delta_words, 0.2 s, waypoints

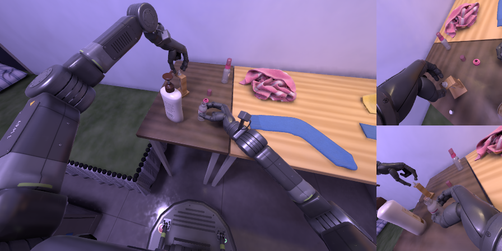R 55 406 363, -89 26 38, 40 0 92, 29, tips 16 24 124, 23 67 126, 7 67 125, -10 43 56, -22 42 51. L -51 320 540, -1 100 0, -80 -1 -60, 28, tips 15 -25 124, 24 -68 125, 6 -68 125, -10 -40 66, -21 -39 60. Base. Camera 458, -2 81 58, 100 3 0

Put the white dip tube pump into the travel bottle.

R right 0 close 15t503530490i498481494m499487496r500499500l500500500 L down 11 tipaway 0t500500500i499501500m500500500r500500500l500500500 B500500500
